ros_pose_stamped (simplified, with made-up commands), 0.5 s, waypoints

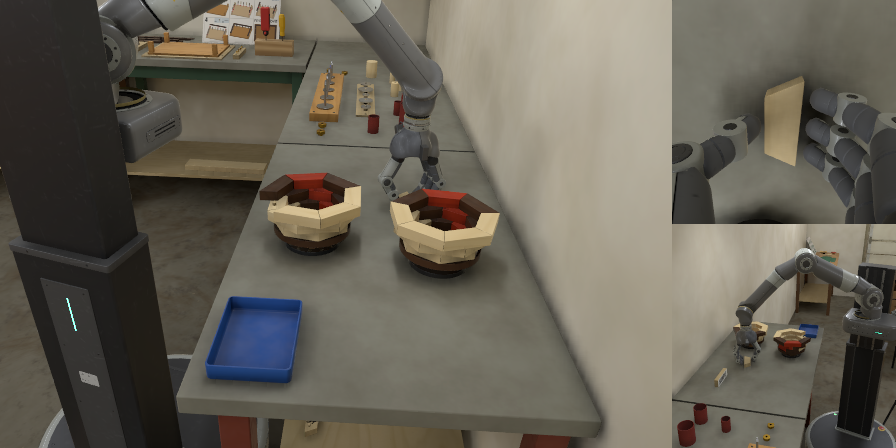R 370 -555 32, 0 0 -100, 53 -85 0, 43, tips 0 -34 176, 30 32 178, 0 32 178, -30 32 178. Base. Camera -795 -729 610, 83 25 -49, 31 -95 3
pose: {position: {x: 0.3698, y: -0.5550, z: 0.0324}, orientation: {x: -0.961, y: -0.277, z: 0.000, w: 0.002}}
gripper: {position: 0.0426}
thumb: {thumb_x: 0.0000, thumb_y: -0.0344, thumb_z: 0.1758}
index: {index_x: 0.0303, index_y: 0.0322, index_z: 0.1782}
middle: {middle_x: 0.0000, middle_y: 0.0316, middle_z: 0.1782}
ring: {ring_x: -0.0303, ring_y: 0.0322, ring_z: 0.1782}
base: {forward: 0.0000, left: 0.0000, turn_left: 0.000}

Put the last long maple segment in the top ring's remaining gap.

pose: {position: {x: 0.3704, y: -0.5544, z: 0.0268}, orientation: {x: -0.961, y: -0.277, z: -0.001, w: 0.001}}
gripper: {position: 0.0160}
thumb: {thumb_x: 0.0000, thumb_y: -0.0278, thumb_z: 0.1758}
index: {index_x: 0.0303, index_y: 0.0222, index_z: 0.1782}
middle: {middle_x: 0.0000, middle_y: 0.0237, middle_z: 0.1782}
ring: {ring_x: -0.0303, ring_y: 0.0222, ring_z: 0.1782}
base: {forward: -0.0002, left: 0.0000, turn_left: 0.000}
